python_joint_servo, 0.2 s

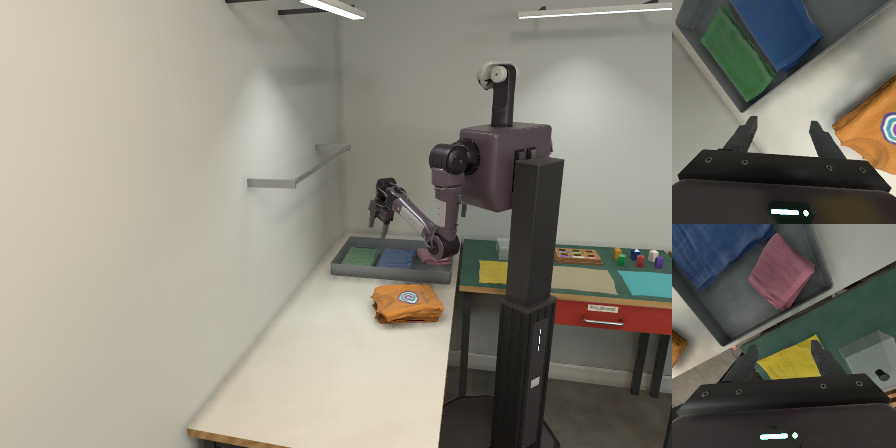R joints 71 53 -81 103 -84 -10 -61, 448 -228 1042, -1 6 -100, 32 -95 -6, 76. L joints -1 0 0 118 -5 -99 -84, 481 216 1058, 31 1 -95, -95 -1 -31, 75. Torso joints 911. Base. Camera -1078 1367 1713, 81 -50 -31, -53 -85 -4
right.servo_j([1.231, 0.933, -1.413, 1.790, -1.458, -0.171, -1.067])
right.gripper.move(0.076)
left.servo_j([-0.019, -0.008, -0.006, 2.066, -0.088, -1.734, -1.466])
left.gripper.move(0.075)
torso.move(0.911)
base.move(0.000, 0.000, 0.000)

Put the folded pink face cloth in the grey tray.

right.servo_j([1.312, 0.999, -1.455, 1.869, -1.460, -0.098, -0.972])
right.gripper.move(0.080)
left.servo_j([-0.004, -0.011, -0.004, 2.082, -0.088, -1.765, -1.469])
left.gripper.move(0.080)
